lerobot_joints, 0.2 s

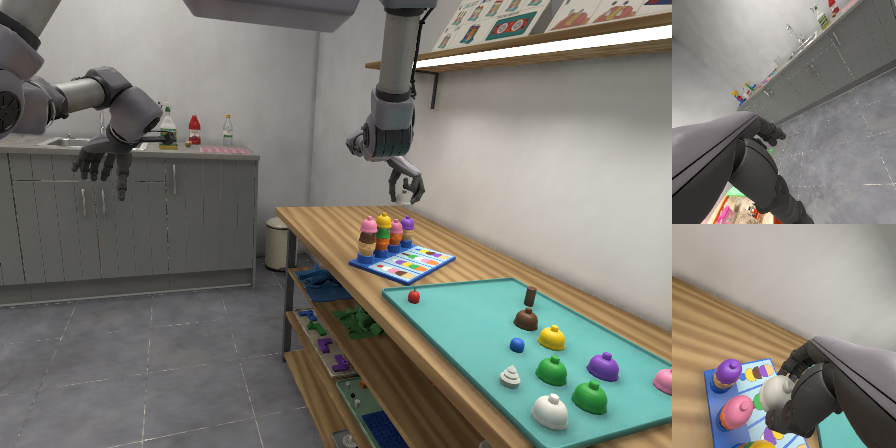R joints 19 7 69 -30 -93 98, 480 -438 970, 0 0 -100, -19 -98 0, 41, tips 15 17 125, 23 74 126, 5 72 125, -12 41 60, -27 39 54. L joints -30 23 132 157 76 -125, 312 334 1008, 9 22 -97, -76 -61 -21, 96, tips 15 12 123, 26 -105 124, 5 -106 125, -16 -106 122, -40 -102 103. Torso joints 662. Base. Camera -678 14 1211, 94 -20 -27, -19 -98 8
{"right_j1.pos": 18.9, "right_j2.pos": 7.1, "right_j3.pos": 68.5, "right_j4.pos": -29.6, "right_j5.pos": -93.2, "right_j6.pos": 98.2, "right_grip.pos": 43, "right_thumb_x.pos": 15.0, "right_thumb_y.pos": 17.0, "right_thumb_z.pos": 124.5, "right_index_x.pos": 22.9, "right_index_y.pos": 74.2, "right_index_z.pos": 125.7, "right_middle_x.pos": 5.0, "right_middle_y.pos": 72.1, "right_middle_z.pos": 125.2, "right_ring_x.pos": -11.5, "right_ring_y.pos": 41.1, "right_ring_z.pos": 60.0, "right_little_x.pos": -27.4, "right_little_y.pos": 38.7, "right_little_z.pos": 54.4, "left_j1.pos": -29.7, "left_j2.pos": 22.8, "left_j3.pos": 132.4, "left_j4.pos": 156.8, "left_j5.pos": 75.7, "left_j6.pos": -125.5, "left_grip.pos": 100, "left_thumb_x.pos": 15.0, "left_thumb_y.pos": 12.0, "left_thumb_z.pos": 123.1, "left_index_x.pos": 25.9, "left_index_y.pos": -105.4, "left_index_z.pos": 124.4, "left_middle_x.pos": 5.0, "left_middle_y.pos": -106.2, "left_middle_z.pos": 125.3, "left_ring_x.pos": -16.1, "left_ring_y.pos": -106.3, "left_ring_z.pos": 121.7, "left_little_x.pos": -39.7, "left_little_y.pos": -102.0, "left_little_z.pos": 103.2, "t1.pos": 661.9, "forward.pos": 0.0, "left.pos": 0.0, "turn_left.pos": 0.0}

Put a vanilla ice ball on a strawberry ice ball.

{"right_j1.pos": 21.6, "right_j2.pos": 5.8, "right_j3.pos": 63.5, "right_j4.pos": -31.2, "right_j5.pos": -90.4, "right_j6.pos": 99.1, "right_grip.pos": 27, "right_thumb_x.pos": 15.7, "right_thumb_y.pos": 22.6, "right_thumb_z.pos": 123.5, "right_index_x.pos": 22.9, "right_index_y.pos": 72.1, "right_index_z.pos": 125.5, "right_middle_x.pos": 5.0, "right_middle_y.pos": 69.1, "right_middle_z.pos": 124.5, "right_ring_x.pos": -11.4, "right_ring_y.pos": 41.2, "right_ring_z.pos": 59.9, "right_little_x.pos": -27.1, "right_little_y.pos": 38.8, "right_little_z.pos": 54.3, "left_j1.pos": -29.7, "left_j2.pos": 23.0, "left_j3.pos": 132.5, "left_j4.pos": 156.9, "left_j5.pos": 75.7, "left_j6.pos": -125.4, "left_grip.pos": 100, "left_thumb_x.pos": 15.0, "left_thumb_y.pos": 11.9, "left_thumb_z.pos": 123.1, "left_index_x.pos": 25.9, "left_index_y.pos": -105.4, "left_index_z.pos": 124.4, "left_middle_x.pos": 5.0, "left_middle_y.pos": -106.2, "left_middle_z.pos": 125.3, "left_ring_x.pos": -16.1, "left_ring_y.pos": -106.3, "left_ring_z.pos": 121.7, "left_little_x.pos": -39.7, "left_little_y.pos": -102.0, "left_little_z.pos": 103.2, "t1.pos": 661.9, "forward.pos": 0.1, "left.pos": 0.1, "turn_left.pos": 0.0}
